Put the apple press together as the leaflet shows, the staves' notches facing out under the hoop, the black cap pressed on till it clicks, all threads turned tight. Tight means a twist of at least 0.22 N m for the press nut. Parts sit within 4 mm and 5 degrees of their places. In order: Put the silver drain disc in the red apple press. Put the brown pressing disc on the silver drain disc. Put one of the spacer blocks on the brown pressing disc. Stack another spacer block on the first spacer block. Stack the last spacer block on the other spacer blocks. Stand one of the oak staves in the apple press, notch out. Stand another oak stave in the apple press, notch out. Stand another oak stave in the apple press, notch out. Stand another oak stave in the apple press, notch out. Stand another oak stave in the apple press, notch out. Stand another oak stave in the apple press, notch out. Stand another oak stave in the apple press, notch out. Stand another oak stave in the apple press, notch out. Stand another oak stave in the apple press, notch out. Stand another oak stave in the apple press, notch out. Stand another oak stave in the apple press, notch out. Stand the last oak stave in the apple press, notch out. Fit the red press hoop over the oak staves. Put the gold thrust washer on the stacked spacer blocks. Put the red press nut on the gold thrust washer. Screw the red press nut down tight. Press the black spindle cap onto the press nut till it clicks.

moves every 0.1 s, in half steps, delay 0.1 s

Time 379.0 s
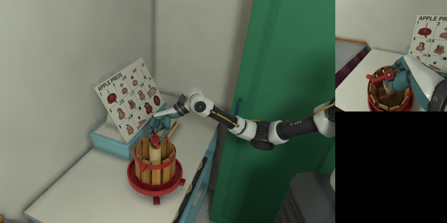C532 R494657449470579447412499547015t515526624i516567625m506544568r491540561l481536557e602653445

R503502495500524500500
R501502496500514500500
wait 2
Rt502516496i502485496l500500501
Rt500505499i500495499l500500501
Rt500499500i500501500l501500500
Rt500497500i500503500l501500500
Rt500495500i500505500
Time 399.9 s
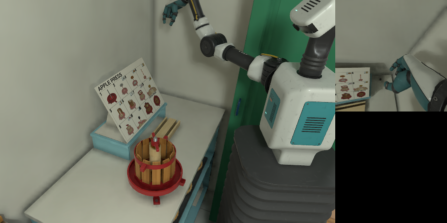C532 R505579594475595480439501579023t515521625i516573625m506543575r490540566l478539560e561587531

R508510491
R507518493e491496492
R508526491e489506492
R508536491e487516491
R508542491e489524492
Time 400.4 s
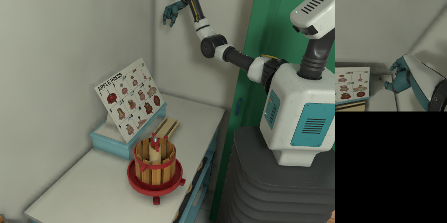C532 R505582594475595480439501579023t515521625i516573625m506543575r490540566l478539560e561592531

R508550491e491532494
R508558491e493542496
R506562491e492548498
R507556493e491540496
R508552491e489536496
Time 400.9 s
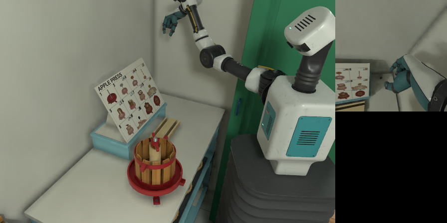C532 R505596594475595480439501579023t515521625i516573625m506543575r490540566l478539560e561606532

R508548491e487534493
R508550491e485534495
R507550493e485536495
R507552493500500500500e485536495
R505552493e485538495
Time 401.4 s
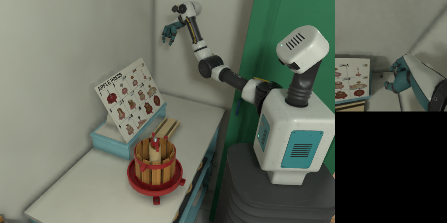C532 R505608594475595480439501579023t515521625i516573625m506543575r490540566l478539560e561618533

R505552493e486542497
R505550493e486540497
R505550493e486542497
R506548491e484540497
R507550493e486542497
